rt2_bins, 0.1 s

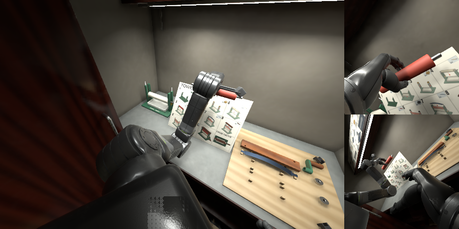R 198 -21 182, -28 96 6, 96 27 3, 96, tips 15 -12 123, 21 106 124, 4 106 125, -13 107 122, -28 104 102. L 445 426 310, 44 32 -84, -69 -48 -54, 33, tips 14 -22 124, 24 -69 125, 5 -70 125, -10 -43 56, -22 -42 51. Base. Head 63 41. Camera 28 77 589, 34 67 -66, 89 -45 0

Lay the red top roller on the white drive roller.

0 128 128 128 128 128 128 0 128 128 128 128 128 128 128 128 128 128 128 128 128 128 128 124 146 130 128 129 126 207 128 128 128 128 128 128 128 128 128 128 128 128 128 128 128 128 128 128 128 128
